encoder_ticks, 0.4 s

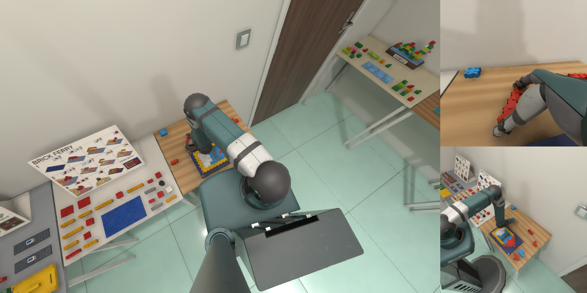R joints -23 86 99 -56 54, 525 239 22, 17 60 -78, 96 -29 -1, 96, tips 15 -9 124, 21 101 126, 4 103 125. Torso joints 825. Base. Camera -2 157 994, 40 -11 -91, -27 -96 0
1784,3030,3175,1407,2657,96,15,-9,124,21,101,126,4,103,125,825,0,0,2048

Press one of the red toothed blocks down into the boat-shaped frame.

1784,3030,3175,1407,2657,88,15,-3,125,21,99,125,4,100,125,825,0,0,2048
